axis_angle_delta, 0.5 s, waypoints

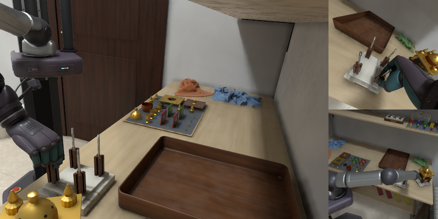R 695 -59 102, -11 13 -98, 79 62 -1, 7, tips 16 31 124, 16 60 125, 7 45 62, -10 43 56, -22 42 51. Camera 1263 -113 472, -77 52 -37, 53 84 8

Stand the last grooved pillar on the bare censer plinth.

position: 0.0 0.0 -0.8; rotation: -0.66 -0.61 0.44 0.3; gripper: 0.0; thumb: 0.1 1.4 -0.4; index: 0.2 -1.3 -0.5; middle: 0.0 0.0 0.0; ring: 0.0 0.0 0.0; little: 0.0 0.0 0.0
